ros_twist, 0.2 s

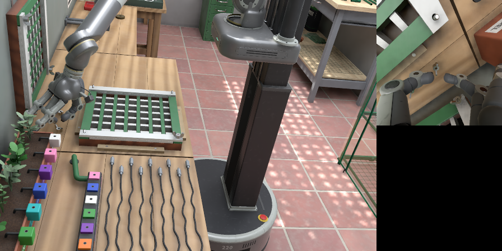R 701 288 823, 26 9 -96, 62 75 24, 20, tips 0 -23 158, 30 125 157, 0 20 160, -30 122 160. Base. Camera 484 1468 1600, -16 -83 -54, -99 10 13

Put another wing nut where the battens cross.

twist: {linear: {x: 0.000, y: 0.000, z: -0.006}, angular: {x: -0.01, y: 0.02, z: 0.00}}
gripper: {position: 0.020}
thumb: {thumb_x: 0.000, thumb_y: 0.000, thumb_z: 0.000}
index: {index_x: 0.000, index_y: 0.000, index_z: 0.000}
middle: {middle_x: 0.000, middle_y: 0.000, middle_z: 0.000}
ring: {ring_x: 0.000, ring_y: 0.000, ring_z: 0.000}
cmd_vel: {linear: {x: 0.000, y: 0.000}, angular: {z: 0.00}}
